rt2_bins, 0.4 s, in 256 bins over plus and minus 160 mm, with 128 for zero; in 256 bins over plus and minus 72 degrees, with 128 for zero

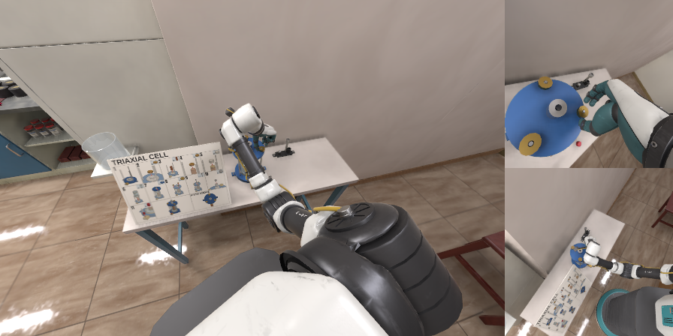R 483 -401 210, 0 0 -100, 26 -97 0, 35, tips 15 22 125, 24 71 125, 6 72 125, -10 40 66, -21 39 59. Base. Head -35 50. Camera 58 -49 714, 52 -37 -77, -58 -81 0

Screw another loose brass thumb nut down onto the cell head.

0 119 141 134 128 128 156 161 128 128 128 128 128 128 128 128 128 128 128 128 128 128 128 128 128 128 128 128
